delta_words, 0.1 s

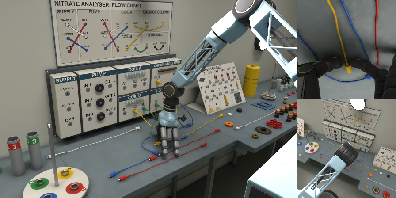R 87 648 1051, -15 98 -10, 27 -5 -96, 16, tips 0 -20 157, 30 123 159, 0 19 160, -30 125 157. Base. Camera 652, 1 37 93, 100 -3 0

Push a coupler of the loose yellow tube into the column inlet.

R down 1 tipaway 0 close 2t500501501i500502498m500498500r500499500 B500500500
